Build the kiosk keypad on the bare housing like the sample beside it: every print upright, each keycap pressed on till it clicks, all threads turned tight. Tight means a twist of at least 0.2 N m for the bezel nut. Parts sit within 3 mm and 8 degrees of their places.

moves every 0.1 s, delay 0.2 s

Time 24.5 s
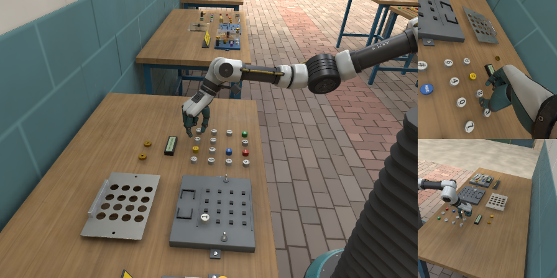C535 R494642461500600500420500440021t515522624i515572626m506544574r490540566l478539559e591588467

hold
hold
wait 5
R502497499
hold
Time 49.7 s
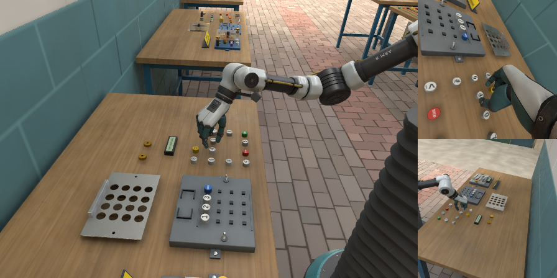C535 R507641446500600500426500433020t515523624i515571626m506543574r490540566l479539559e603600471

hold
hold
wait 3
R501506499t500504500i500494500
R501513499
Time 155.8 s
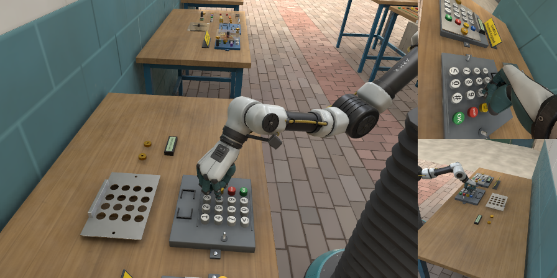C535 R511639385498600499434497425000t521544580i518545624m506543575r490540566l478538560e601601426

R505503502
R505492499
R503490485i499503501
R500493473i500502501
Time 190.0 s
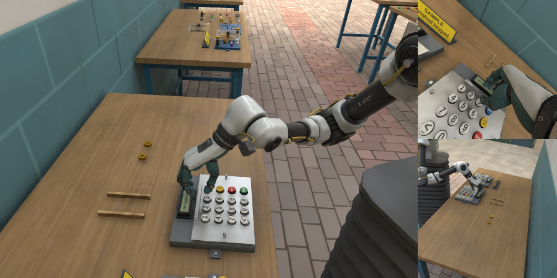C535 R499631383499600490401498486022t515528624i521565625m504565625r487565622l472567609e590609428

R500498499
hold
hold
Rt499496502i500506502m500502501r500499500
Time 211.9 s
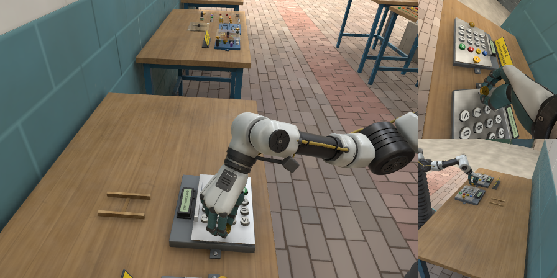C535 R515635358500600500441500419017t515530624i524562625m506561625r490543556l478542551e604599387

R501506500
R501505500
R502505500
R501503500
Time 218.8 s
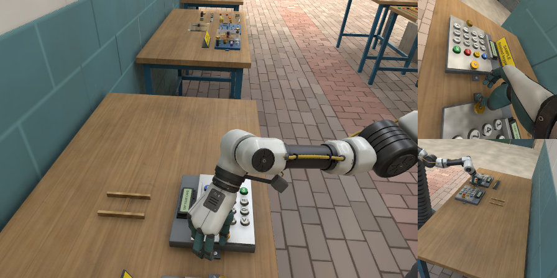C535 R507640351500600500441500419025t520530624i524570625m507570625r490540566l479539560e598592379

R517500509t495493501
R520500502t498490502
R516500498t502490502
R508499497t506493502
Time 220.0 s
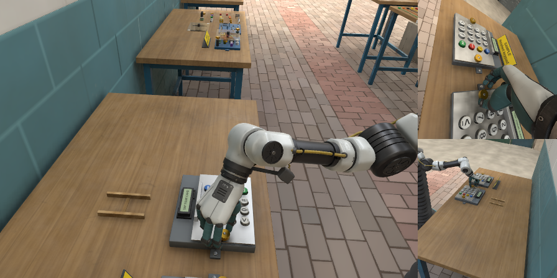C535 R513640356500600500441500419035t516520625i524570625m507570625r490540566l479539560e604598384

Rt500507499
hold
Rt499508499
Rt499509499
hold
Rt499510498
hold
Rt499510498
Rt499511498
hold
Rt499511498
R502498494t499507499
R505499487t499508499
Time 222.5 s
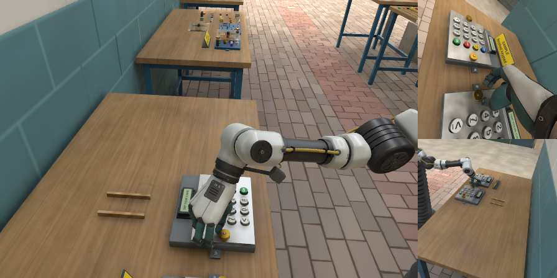C535 R510640356500600500441500419030t511525624i524570625m507570625r490540566l479539560e602596384

R509498503500492500500t506500500
R504499503500479500500t503501500
R501499501500471500500t500502500
R500498500500471500500
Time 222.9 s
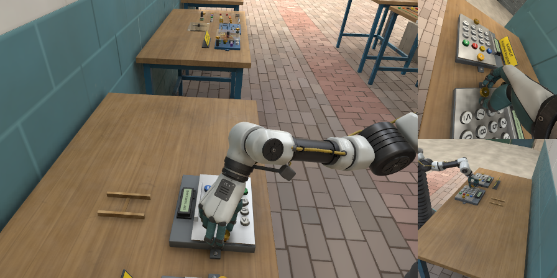C535 R514640357500600500453500412032t517523624i524570625m507570625r490540566l479539560e602597386

R501498500500474500500t498501500
R502498500500483500500
R503498499500493500500t498500500
R504498499
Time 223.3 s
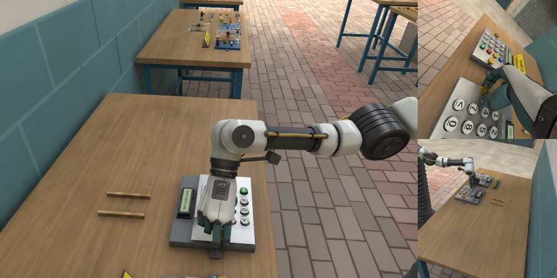C535 R514640357500600500486500401030t516524624i524570625m507570625r490540566l479539560e593583382

hold
hold
hold
hold
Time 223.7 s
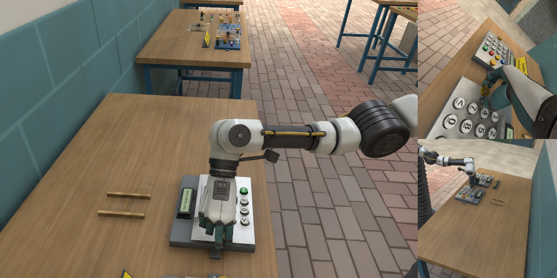C535 R514640357500600500488500401030t515524624i524570625m507570625r490540566l479539560e593583382

hold
Rt501500500
R503498499
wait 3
Rt500505500i500495500m500496500
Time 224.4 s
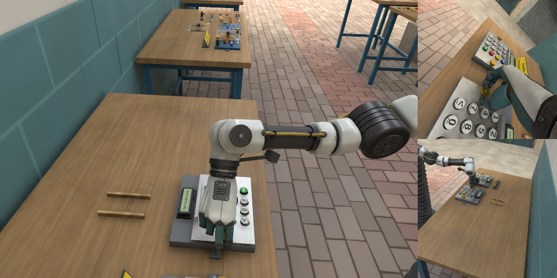C535 R514640357500600500488500401030t515524624i524570625m507570625r490540566l479539560e593584383

hold
Rt500505500i499495500m500496500
Rt499500500i499495500m500496500
R502498499500501500500t500499500i500495500m500496500
R502498499500504500500i500495500m500496500
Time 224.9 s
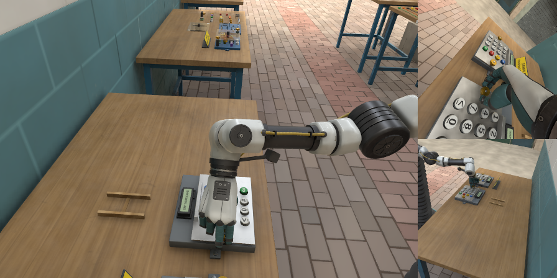C535 R515640357500600500488500401021t515528625i523564625m506565625r490540566l479539560e593584383

R501499500500513500500i500501500m500496501
R502498500500524500500m500495501
R502498500500530500500t500503499i500497499m500500499
R502499500500532501500t501508498i500494499m500497498l500500499
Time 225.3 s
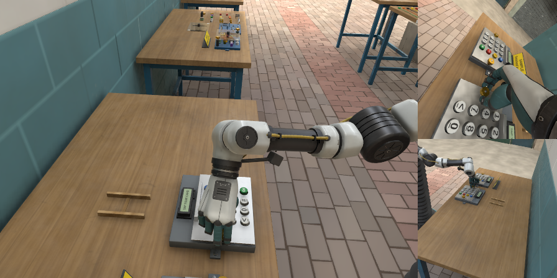C535 R514640357500600500470500405021t515526625i524563626m507561626r490540566l479539560e598591385

R502499500500533501500t501512497i499492498m499494497r500500497l501500497
R502499499500534500500t501513497i498493498m499492497
R501499499500534500500r500500497l501501497
R501498499500533500500i499493498r500500497l501500497
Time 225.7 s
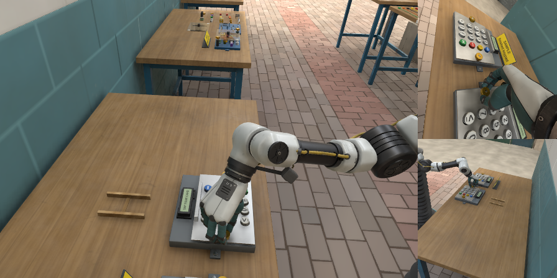C535 R515640357500600500430500429017t514529624i524560625m506562626r490540563l479539557e608603386

R501498500500533500500t502512497l500500498
R501499499500533500500r500500497l500500498
R501499499501533500500
R501499499501533500500r500501497l500501498
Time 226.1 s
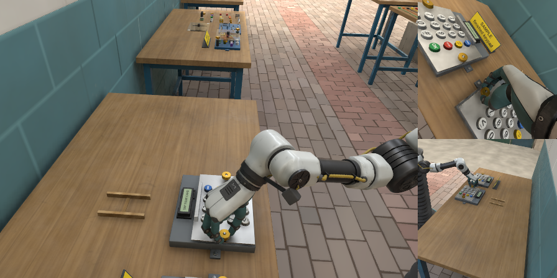C535 R514640357500600499405500470016t514529624i524559625m506562626r490540560l479540555e614608379

R501498499500533500500
R501498499500533500500
R501498499500533500500t503512497r499501499l500501498
R501499499501534500500
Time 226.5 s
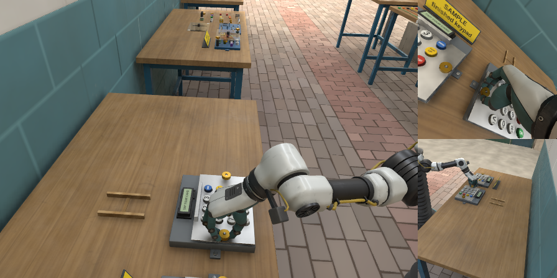C535 R514640357500600499401500517016t514529624i524559625m506562626r490541558l479540553e615607370

R501498499501534500500
R501498499500533500500r500501499
R501499499500533500500
R501498499500532499500
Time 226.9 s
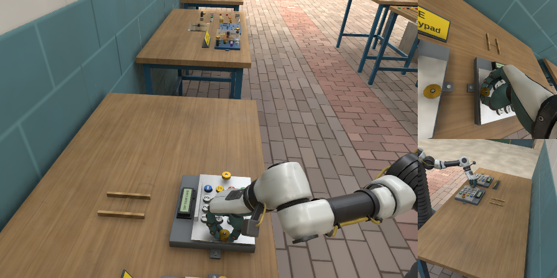C535 R514640357499600500420500561016t514529624i524559625m506562626r490542557l478541551e612602362

R501498499500523499500
hold
hold
hold
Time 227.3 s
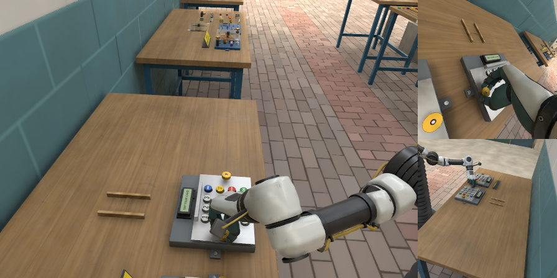C535 R514640357500600500444500583016t514529624i524559625m506562626r490542556l478541551e606594358

R501498499500501500500t504516495i498492497m500491496r500501500
R501498499500503500500t505526491i497487495m500487494l500500501
R501498498500509500500t506532487i497484493m499484492
R501498498499514500500
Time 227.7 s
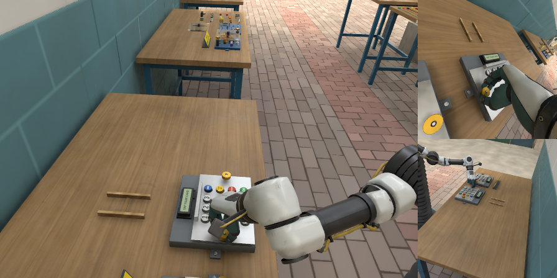C535 R514640357500600500445500584016t514530624i524559625m506561626r490543556l478541551e606594357

R501498499499517500500t507532487i496483493m499482492
R501498499500517500500l501500499
R501498499500511500500i496483493
hold
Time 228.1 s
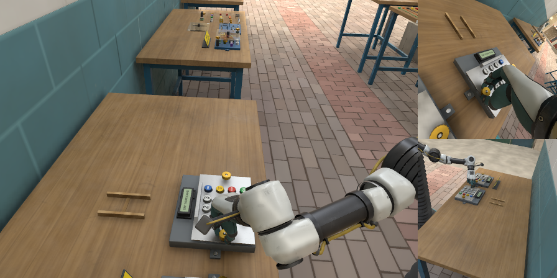C535 R514640357500600500465500594014t513530624i523559625m505561626r490543556l478541551e601585355

hold
R501498500500500500500
hold
hold
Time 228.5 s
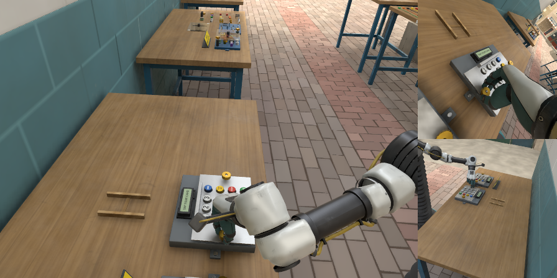C535 R514640357500600500468500595014t514530624i523559625m505560626r490543556l478541551e600583354

R501498499
Rt506528489i497484493m500486493
R501498499500498500500t502512497i499493498m500494498
R501498499500495500500t500499500i500501500m500501500
R501498499500492500500t500497500i500503500m500503500
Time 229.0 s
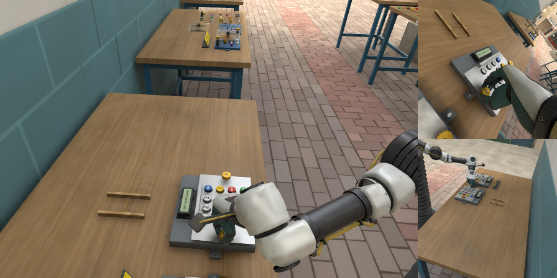C535 R514640357500600500468500595015t514530624i523559625m504560626r490543556l478541551e600583354

R501499499500490500500t500496500i500504500m500504500
R501499499500489500500t501493500i500509500m501508499r500498503l500500502
R502498500500487500500t501496500m501508499r500497504l500499503
R502498500500478500500i500505500m502505500r500498507l501498506
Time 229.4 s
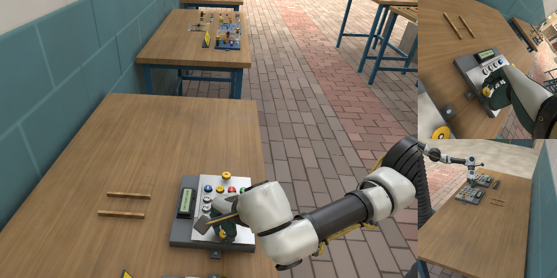C535 R514640357500600500457500590022t514526624i523563626m504565626r490543556l478541551e603589356

R503499501500467500500t500501500m501500500l500499504
R503499501499459500500r500500504l500500503
R502498500500454500500l500500502
R501499500500450500500r500500502
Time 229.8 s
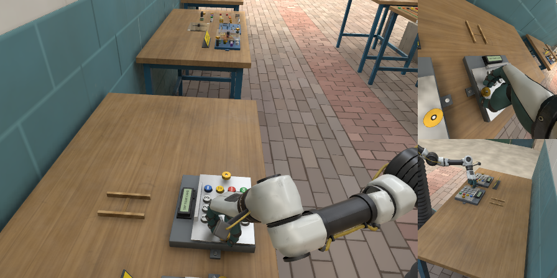C535 R514640357500600500427500569032t515524624i523570626m506570625r490540563l478540556e611601362

R501499499500449500500l500500502
R501499500500450500500
R501498499500449500500l500500501
R501498499500449500500l501499501
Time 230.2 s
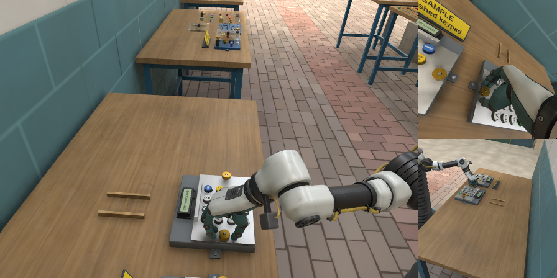C535 R514640357500600500400500505031t515524624i523570625m506570625r490540566l478540559e615608374

R501498500499450500500i500499500
R501498500499450500500
R502498500499450500500
R502498500500458500500
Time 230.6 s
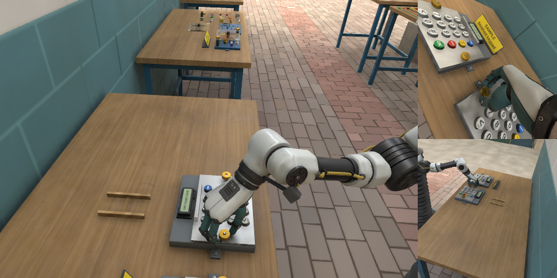C535 R514640357500600501422500438031t515524624i523569626m506570625r490540566l479539560e608603385

R502498500500477499500i500501500
hold
hold
hold
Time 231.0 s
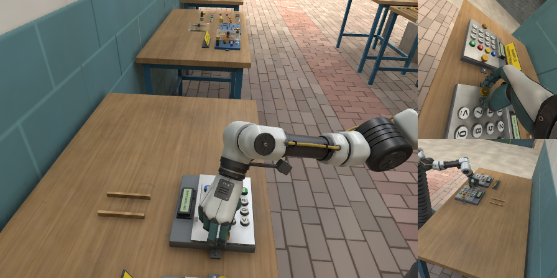C535 R514640357500600500459500409030t515524624i523569625m506570625r490540566l479539560e601595386

hold
Rt500505500i500495500m500495500
R502498499
Ri500494500m500495500
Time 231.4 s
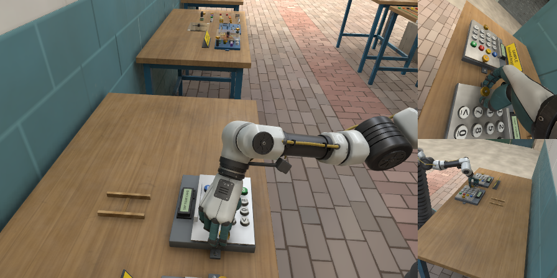C535 R515640357500600500459500409030t515524624i523570626m506569625r490540566l479539560e601595386

Rt500504500i500494500m500495500
R501498499500501500500t500499500i500494500m500495500
R501498499500504500500i500494500m501500500
R502498500500514501500t501505499i500498499m500498499l500500499
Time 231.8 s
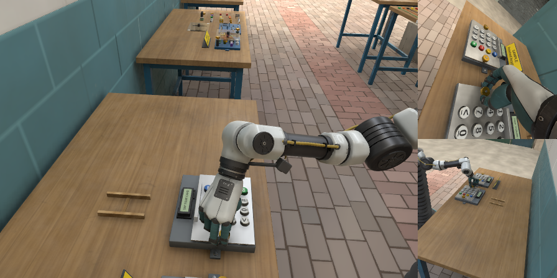C535 R515640357500600500459500409019t514529625i524562626m506563626r490540566l479539560e601595386

R502499500500525501500t502512497i499498498m500497498r500500497l500500498
R502498500500531500500t502512497i499497498m499496498l501500497
R501498499500532500500t502509498r500500497
R500498499500532500500i499495499m500495498r500500497l501501497
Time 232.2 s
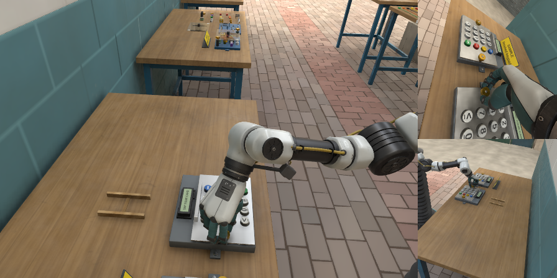C535 R515640357500600500438500422018t514530624i524561625m506563625r490540564l479539558e607602386

R500498499500533501500r500500497
R500498499500532501500t502510498r500500497l500500498
R501498499500530500500i499495498r500500497l500500498
R501498499500520500500t504512497i499495498m500495498l500500498
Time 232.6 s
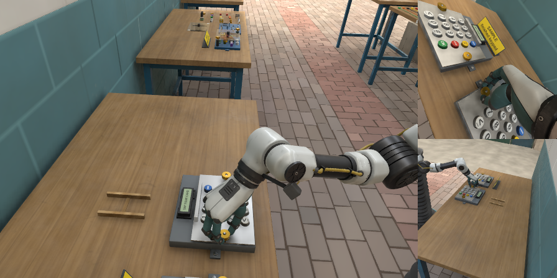C535 R515640357500600500409500458017t514530624i524561625m506562625r490540561l479540555e614608380

Rt505513496i499494498r500501498l500501498
Rr500501498l500501498
hold
Rt506516495i498493497m499493497r499501499l500501499
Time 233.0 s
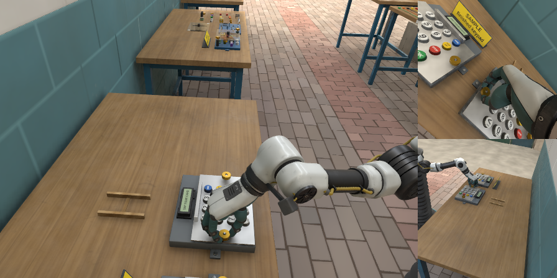C535 R515640357500600500402500480017t513530624i524561625m507562625r490541558l479540552e615608377

R501498499501501500500t507526491i497488496m499488495r499502500l500501500
R501498500501503500500t508532487i497485494m499485493
R500497500500509500500t508532486i497484494r500501499
R500498500500514500500t509532486i497484494m499485493r500501499l500500499
R500497500500516500500t509532486
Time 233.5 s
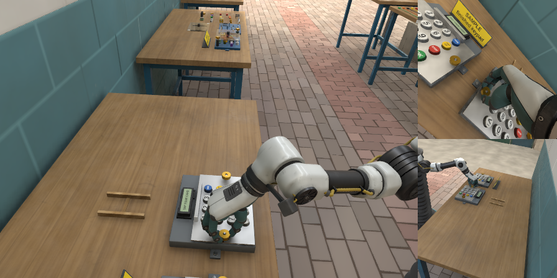C535 R515641357500600500401500483015t513531624i524560625m506562625r490542557l478542552e615608376

R500497499500517500500
R500498499500518501500
R500498499500517501500
R500497500500517500500
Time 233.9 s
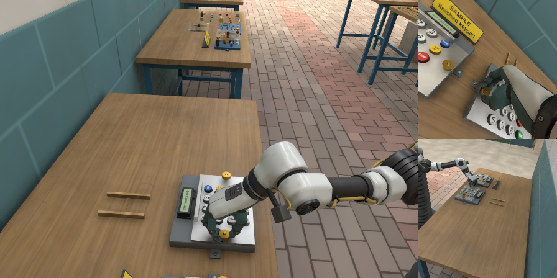C535 R515641357500600500400500506014t513531624i525559625m505561624r490543556l478542551e616608371

R500497500501517500500
R500498500501518500500t511533486
R501497500500518500500
R501497500500517500500
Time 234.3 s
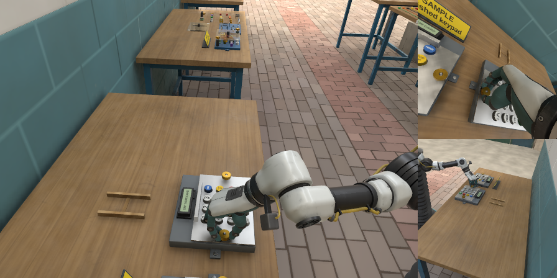C535 R514641357500600500404500529014t511531624i525559625m505561624r490543556l478542551e615606367

R501498500500516500500
R501497500501511500500
Rt513533485i496484493
hold
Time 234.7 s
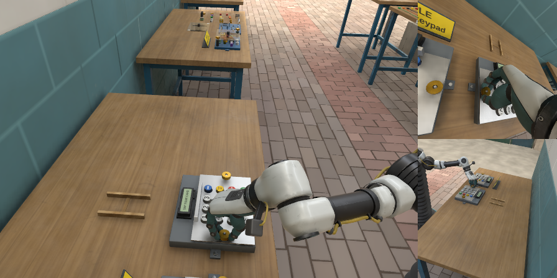C535 R514640357500600500414500550014t511531624i525559625m505561625r490543556l478542551e613604364

hold
R501498500500508501500
R501498500500515501500
R501498500500518500500
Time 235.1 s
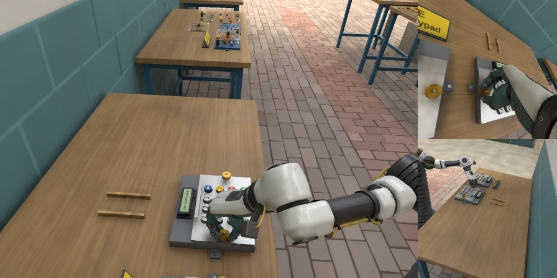C535 R514640357500600500415500552014t511531624i525559625m505561625r490543556l478542551e613603363

R501498500500517500500t514533485
R501497500500511500500
R501497500500505500500t517533485i496483493
hold
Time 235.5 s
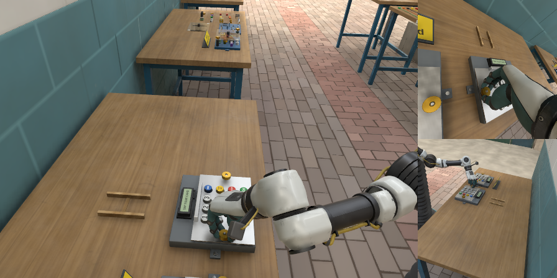C535 R514640357500600500429500570014t510531624i525559625m505561625r490543556l478542551e610599360

hold
R500498499500505500500
R500498499500509500500
R500498499500511500500t517534484i495482492m501486494
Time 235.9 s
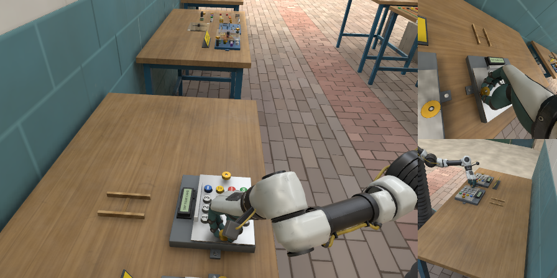C535 R515640357500600500432500573014t511531624i525559625m505561624r490543556l478542551e609598360

R499498498500510500500
R499498498500507500500
Rt518534484m499489495
hold
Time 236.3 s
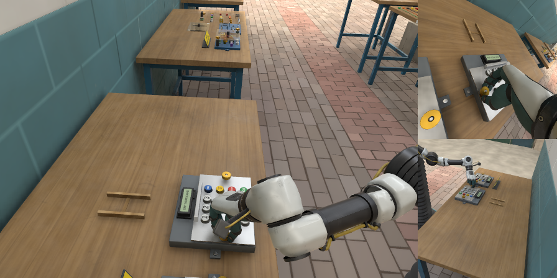C535 R515640358500600501441500581014t510531624i522561625m507559624r490543556l478542551e607595358

hold
R501499500500500500500t519535484
hold
hold
hold
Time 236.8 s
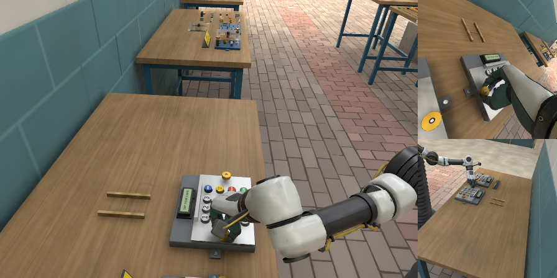C535 R515640358500600501441499581014t511531624i522561625m505559624r490543556l478542551e607595358

R501498500500500500500
hold
hold
hold
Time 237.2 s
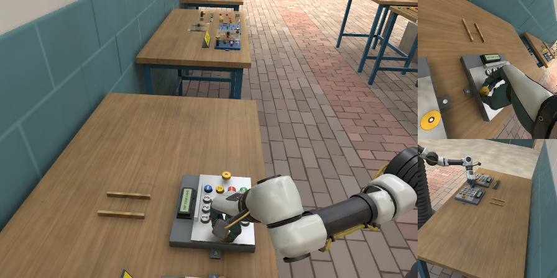C535 R515640358500600501441499580014t511531624i522561625m505558624r490543556l478542551e607596358

R500498498499499500500t514525490i499486495m500493497
R499498498499496500500t505508498i500496499m500498499
R499498498499493501500t500499500i500501500m500501500
R499498498500490501500t500497500i499504500m500503500
R500498497500489500500t501495500i499506500m500505500
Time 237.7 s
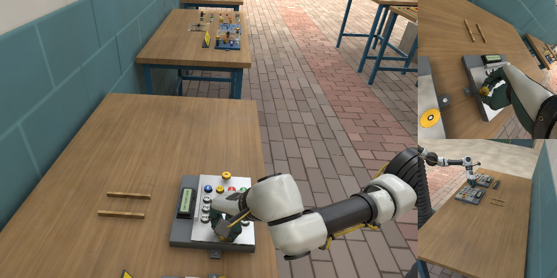C535 R515640358500600500436500577017t510529624i523562626m505559624r490543556l478542551e608597359

R500497498500488500500t504493500i500508500m501510500r500500503l500499501
R502491500500492500500t505495500i501505500m501510500r500498506l501498505
R502483503t503499500m501506501r500499504l501499504
R503479514500499500500i501500500m500501501r500498506l501499506
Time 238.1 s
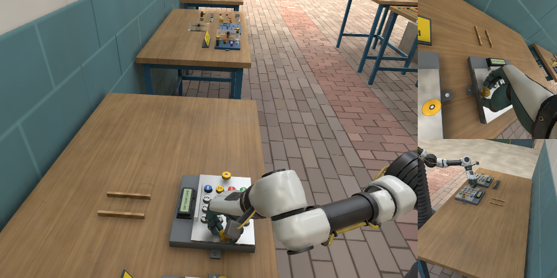C535 R514639357500600500426500567033t513522624i522570626m506569624r490542559l478540553e610600361

R504481528500498500500
R505488542500496500500m500499500l500499504
R505494550500494500500r500500502l500500502
R506498552500494500500
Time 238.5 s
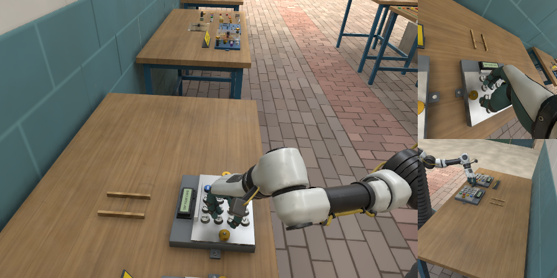C535 R515633368500600500424500564032t515523624i523570626m506570625r490540565l479539559e611603368

R506499552500494500500
R506500552500494500500
R505502551500493500500
R504505544500495500500
